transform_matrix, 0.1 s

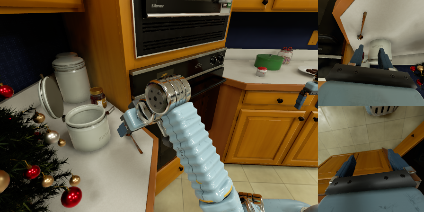R 424 -203 926, 0 0 -100, 0 100 0, 94. L 124 632 1019, 43 50 -75, -68 73 9, 44. Camera -270 540 1335, 86 0 -51, 0 -100 0
right matrix: -1.000 0.000 -0.003 0.424 0.000 1.000 0.000 -0.203 0.003 0.000 -1.000 0.926; gripper: 0.094
left matrix: -0.594 -0.679 0.432 0.124 -0.473 0.729 0.495 0.632 -0.651 0.090 -0.754 1.019; gripper: 0.044

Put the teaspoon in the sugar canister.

right matrix: -1.000 0.000 -0.001 0.424 0.000 1.000 0.000 -0.202 0.001 0.000 -1.000 0.926
left matrix: -0.673 -0.562 0.481 0.119 -0.450 0.827 0.337 0.605 -0.587 0.010 -0.810 0.990
